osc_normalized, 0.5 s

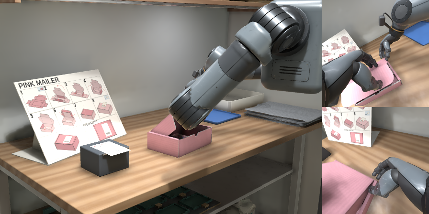R 518 -187 874, -30 60 -74, 93 3 -36, 31, tips 17 23 124, 26 71 124, 6 70 124, -15 71 121. L 409 -108 964, -2 -17 -98, -98 18 -1, 49, tips 16 -19 123, 27 -80 125, 6 -91 124, -16 -90 121. Base. Camera -160 1202 1292, 48 -85 -23, -87 -49 1

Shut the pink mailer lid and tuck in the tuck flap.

[0.000, 0.000, 0.000, 0.000, 0.000, 0.000, 0.65, 0.000, 0.000, 0.000, 0.000, 0.000, 0.000, 0.000, 0.000, 0.000, 0.000, 0.000, 0.000, 0.035, 0.002, -0.041, -0.280, -0.392, -0.033, 0.39, 0.004, -0.020, 0.002, 0.001, 0.014, 0.000, 0.000, 0.016, 0.001, 0.001, 0.006, 0.000, 0.000, 0.000, 0.000]
